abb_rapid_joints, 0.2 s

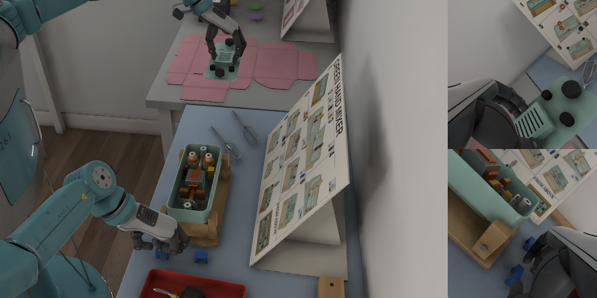R joints 93 57 -99 129 40 -77 88, 482 -227 21, 0 0 -100, 99 -15 0, 19, tips 17 23 106, 17 70 107, 6 43 74. L joints 105 59 -88 87 80 -60 22, 623 340 146, 1 -3 -100, -99 17 -2, 41, tips 15 -19 124, 24 -75 126, 7 -75 126. Torso joints 247. Base. Camera 603 -784 768, 1 76 -65, 100 -2 -1
T_ROB_R: MoveAbsJ [93.5,57.4,-99.4,128.6,40.3,-77.0,88.5], vmax, fine, tool0;
T_ROB_R: g_MoveTo 18.6;
T_ROB_R: Set_thumb [16.7,23.3,106.4];
T_ROB_R: Set_index [17.0,70.4,107.2];
T_ROB_R: Set_middle [6.2,43.3,74.3];
T_ROB_L: MoveAbsJ [104.6,59.0,-87.9,87.3,79.9,-59.8,21.9], vmax, fine, tool0;
T_ROB_L: g_MoveTo 41.4;
T_ROB_L: Set_thumb [15.3,-19.0,124.2];
T_ROB_L: Set_index [24.0,-75.3,125.5];
T_ROB_L: Set_middle [6.6,-75.5,125.5];
Set_torso [246.9];
Set_base [0.0,0.0,0.0];

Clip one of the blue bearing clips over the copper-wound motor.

T_ROB_R: MoveAbsJ [92.6,57.4,-99.7,128.3,39.1,-76.5,88.8], vmax, fine, tool0;
T_ROB_R: g_MoveTo 18.4;
T_ROB_R: Set_thumb [16.7,23.2,106.5];
T_ROB_R: Set_index [17.0,70.6,107.3];
T_ROB_R: Set_middle [6.2,43.3,74.4];
T_ROB_L: g_MoveTo 26.8;
T_ROB_L: Set_thumb [18.8,-58.0,110.2];
T_ROB_L: Set_index [21.8,-54.4,119.8];
T_ROB_L: Set_middle [5.6,-56.4,119.4];
Set_base [-0.1,0.1,0.0];
